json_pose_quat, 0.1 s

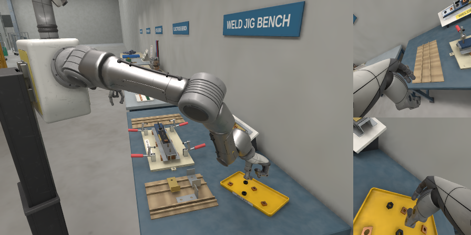R 613 -545 56, 0 1 -100, 92 -39 0, 13, tips 16 30 122, 18 72 124, 7 47 80, -11 44 71. L 493 499 187, 0 0 -100, -100 -8 0, 50, tips 13 -18 134, 26 -83 136, 7 -84 136, -11 -44 71. Base. Camera -137 -964 649, 58 73 -36, 77 -63 -3
{"right": {"position": [0.613, -0.545, 0.056], "rotation": [0.003, -0.835, -0.551, -0.002], "gripper": 0.013, "thumb": [0.016, 0.030, 0.122], "index": [0.018, 0.072, 0.124], "middle": [0.007, 0.047, 0.080], "ring": [-0.011, 0.044, 0.071]}, "left": {"position": [0.493, 0.499, 0.187], "rotation": [0.000, 0.736, -0.677, 0.000], "gripper": 0.050, "thumb": [0.013, -0.018, 0.134], "index": [0.026, -0.083, 0.136], "middle": [0.007, -0.084, 0.136], "ring": [-0.011, -0.044, 0.071]}, "base": [0.000, 0.000, 0.000]}

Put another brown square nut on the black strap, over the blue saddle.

{"right": {"position": [0.613, -0.552, 0.041], "rotation": [-0.002, -0.838, -0.546, -0.002], "thumb": [0.016, 0.031, 0.122]}, "left": {"position": [0.493, 0.500, 0.187], "ring": [-0.010, -0.043, 0.071]}}
